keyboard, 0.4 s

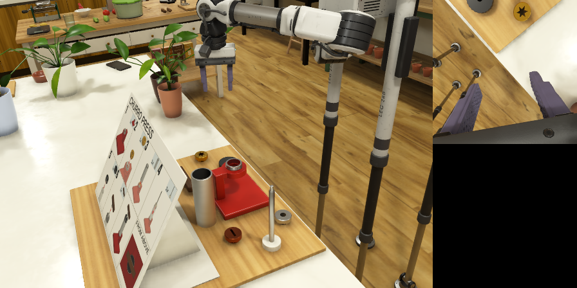R -27 433 1057, 0 100 0, -100 0 6, 62. Base. Camera 648, -4 51 86, 100 7 0

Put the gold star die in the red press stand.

> a35 f72 s37 q35
